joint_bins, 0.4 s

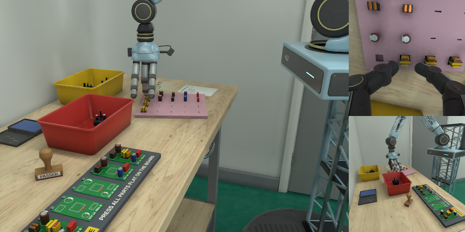R joints 35 40 21 112 -22 32 -89, 638 -182 61, 0 4 -100, 1 100 4, 27, tips 0 -26 176, 30 124 157, 0 24 178, -30 125 157. Torso joints 562. Camera 507 962 431, 2 -92 -39, -100 -2 0

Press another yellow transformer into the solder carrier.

126 135 125 127 125 123 129 46 128 128 128 128 128 128 128 128 128 128 128 128 128
